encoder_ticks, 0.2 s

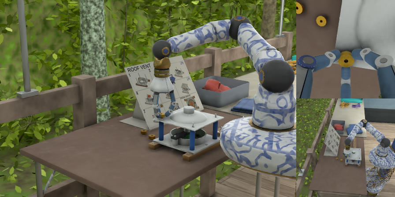R joints -113 -68 -98 110 -71 75 -98, 483 -98 141, 0 0 -100, -74 67 0, 25, tips 0 -18 148, 18 10 147, -19 11 147. Torso joints 580. Base. Camera 44 1471 665, 29 -92 -27, -95 -30 0
757,1278,931,3302,1237,2904,933,25,0,-18,148,18,10,147,-19,11,147,580,0,0,2048

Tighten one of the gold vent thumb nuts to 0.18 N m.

755,1297,916,3304,1252,2885,1084,8,0,-10,143,7,4,141,-9,4,141,580,0,0,2048
